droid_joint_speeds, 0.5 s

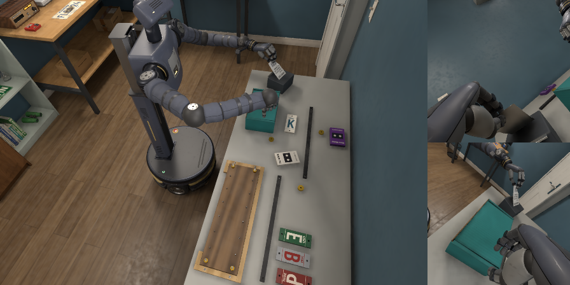R joints 99 43 -101 71 130 -69 -63, 602 -206 163, 0 0 -100, 11 99 0, 30, tips 15 25 124, 21 69 125, 4 69 125, -12 70 122, -28 72 109. L joints 24 48 -24 103 -103 15 157, 633 213 149, 66 -42 -62, -52 33 -79, 0, tips 15 -42 123, 20 -52 125, 4 -52 125, -12 -47 121, -28 -50 110. Torso joints 628. Base. Camera 556 -1127 1135, -15 59 -80, 99 14 -8

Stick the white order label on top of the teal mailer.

[0.00, 0.00, 0.00, 0.00, 0.00, 0.00, 0.00, 0.69, 0.000, 0.000, 0.000, 0.000, 0.000, 0.000, 0.000, 0.000, 0.000, 0.000, 0.000, 0.000, 0.000, 0.000, 0.000, -0.16, -0.36, 0.32, 0.17, 0.37, -0.03, -0.57, 1.00, 0.002, -0.011, -0.006, 0.000, 0.010, -0.004, 0.001, 0.004, -0.002, 0.002, 0.003, 0.001, 0.000, 0.000, 0.000, 0.000, 0.000, 0.000, 0.000]
